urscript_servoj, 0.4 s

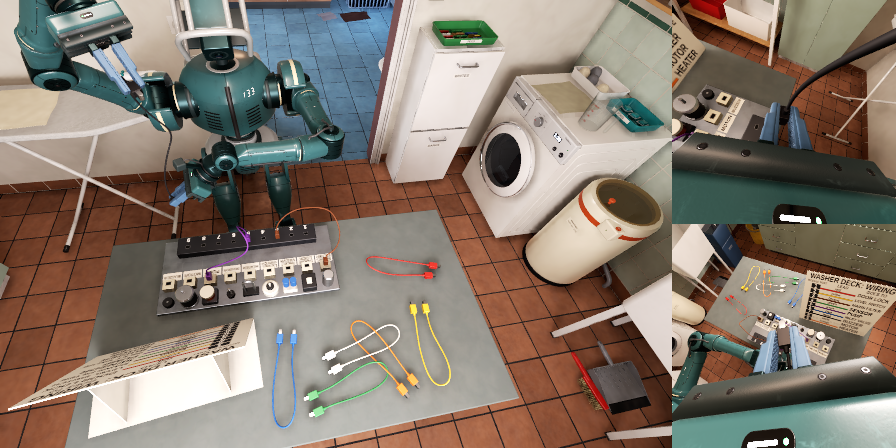R joints 143 30 -80 63 -69 98 16, 456 -149 613, 59 36 -73, 51 -86 0, 17. L joints 92 10 -84 97 -87 43 2, 399 -202 227, 4 -80 -60, -100 -7 2, 13. Torso joints 389. Base. Camera 1067 41 968, -53 20 -82, 27 96 6
servoj([2.4955, 0.5230, -1.3928, 1.1050, -1.2113, 1.7113, 0.2779]) # right
rq_move(216) # right
servoj([1.6118, 0.1698, -1.4654, 1.6927, -1.5244, 0.7505, 0.0411]) # left
rq_move(225) # left
set_torso([0.389])
set_base([0.000, 0.000, 0.0000])

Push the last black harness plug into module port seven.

servoj([2.4946, 0.5178, -1.3944, 1.1000, -1.2124, 1.7114, 0.2766]) # right
rq_move(255) # right
servoj([1.6092, 0.1729, -1.4641, 1.6928, -1.5216, 0.7500, 0.0362]) # left
rq_move(255) # left
set_base([-0.017, -0.019, -0.0579])
